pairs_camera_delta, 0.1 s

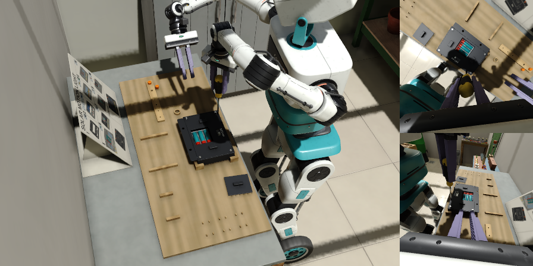R -44 -225 1845, 21 98 2, -96 21 -18, 20. L 71 -169 1751, 0 65 76, -87 -38 32, 33. Base. Camera 2312, 0 -65 -76

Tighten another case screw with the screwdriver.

R: position x=+0 y=+0 z=+0 | L: position x=-6 y=-17 z=+15 rotation rx=+0.1 ry=-9.4 rz=-11.1 grip=-33 | base forward=+0 left=+0 turn_left=+0.0
